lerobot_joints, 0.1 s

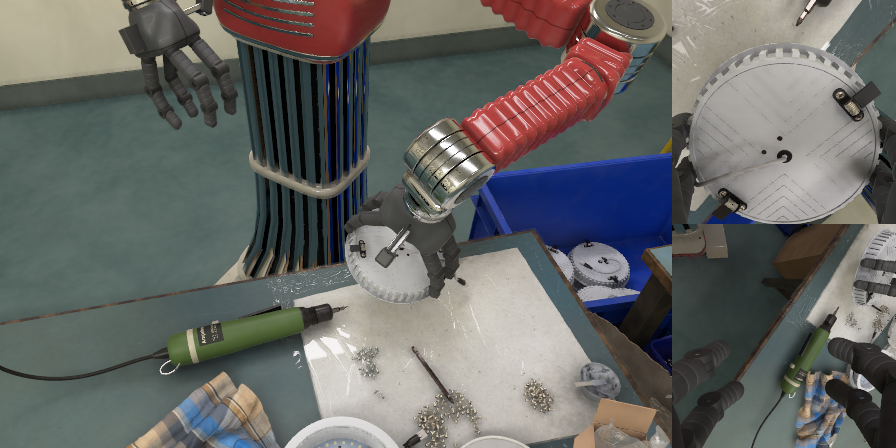R joints 87 10 -73 103 83 -83 4, 433 133 248, 5 41 -91, 6 91 42, 74, tips 18 -48 147, 18 41 147, -18 41 147, -18 -41 147. L joints 38 75 -39 101 -82 95 -74, 384 430 94, -22 -29 -93, -5 -95 30, 126, tips 19 75 146, 18 -74 146, -18 -74 146, -18 75 145. Torso joints 403. Camera 886 648 689, -59 -38 -71, -54 84 -1
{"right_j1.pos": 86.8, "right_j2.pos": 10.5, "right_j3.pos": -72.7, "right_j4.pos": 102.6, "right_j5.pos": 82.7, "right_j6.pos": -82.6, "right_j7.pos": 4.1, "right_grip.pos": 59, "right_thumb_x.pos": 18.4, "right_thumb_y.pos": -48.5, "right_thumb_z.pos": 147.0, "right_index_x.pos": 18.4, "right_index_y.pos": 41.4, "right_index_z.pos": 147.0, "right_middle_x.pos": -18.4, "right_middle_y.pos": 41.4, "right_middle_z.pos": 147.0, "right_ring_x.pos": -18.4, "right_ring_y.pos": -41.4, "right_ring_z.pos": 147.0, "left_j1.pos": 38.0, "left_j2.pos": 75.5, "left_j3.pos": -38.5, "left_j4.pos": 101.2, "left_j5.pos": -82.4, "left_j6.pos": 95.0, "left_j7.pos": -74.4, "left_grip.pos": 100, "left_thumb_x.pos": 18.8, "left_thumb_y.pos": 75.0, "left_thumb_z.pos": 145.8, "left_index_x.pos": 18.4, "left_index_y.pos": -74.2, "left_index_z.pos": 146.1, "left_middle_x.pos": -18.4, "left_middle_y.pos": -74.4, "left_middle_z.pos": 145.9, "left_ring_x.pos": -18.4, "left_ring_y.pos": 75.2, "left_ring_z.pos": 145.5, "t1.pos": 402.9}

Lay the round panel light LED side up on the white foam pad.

{"right_j1.pos": 84.7, "right_j2.pos": 10.3, "right_j3.pos": -71.3, "right_j4.pos": 104.8, "right_j5.pos": 79.8, "right_j6.pos": -78.0, "right_j7.pos": 6.3, "right_grip.pos": 50, "right_thumb_x.pos": 18.4, "right_thumb_y.pos": -39.5, "right_thumb_z.pos": 147.0, "right_index_x.pos": 18.4, "right_index_y.pos": 37.4, "right_index_z.pos": 147.0, "right_middle_x.pos": -18.4, "right_middle_y.pos": 37.4, "right_middle_z.pos": 147.0, "right_ring_x.pos": -18.4, "right_ring_y.pos": -37.4, "right_ring_z.pos": 147.0, "left_j1.pos": 39.3, "left_j2.pos": 74.5, "left_j3.pos": -37.5, "left_j4.pos": 97.6, "left_j5.pos": -77.0, "left_j6.pos": 97.7, "left_j7.pos": -69.2, "left_grip.pos": 94, "left_thumb_x.pos": 18.5, "left_thumb_y.pos": 51.3, "left_thumb_z.pos": 151.4, "left_index_x.pos": 18.4, "left_index_y.pos": -34.5, "left_index_z.pos": 152.6, "left_middle_x.pos": -18.4, "left_middle_y.pos": -34.7, "left_middle_z.pos": 152.4, "left_ring_x.pos": -18.4, "left_ring_y.pos": 35.3, "left_ring_z.pos": 153.0, "t1.pos": 402.9}
